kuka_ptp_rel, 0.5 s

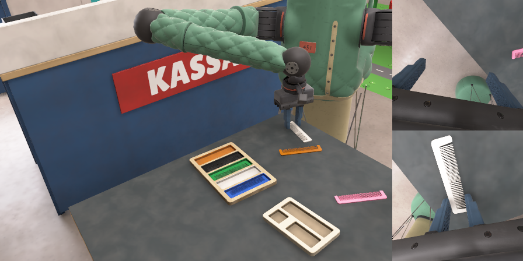R joints 108 33 -101 124 -79 81 -131, 584 -11 12, 0 0 -100, 64 -77 0, 27. L joints 112 57 -100 92 102 -97 35, 809 427 132, 0 0 -100, 0 -100 0, 110. Torso joints 462. Camera 1636 174 685, -75 -38 -54, -39 92 -10

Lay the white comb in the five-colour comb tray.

R: PTP_REL {A1 1.94, A2 0.41, A3 0.72, A4 -5.13, A5 3.95, A6 2.41, A7 7.72}
R: GRIP(20.7)
L: PTP_REL {A1 0.02, A2 0.04, A3 0.01, A4 0.07, A5 0.00, A6 0.00, A7 0.03}
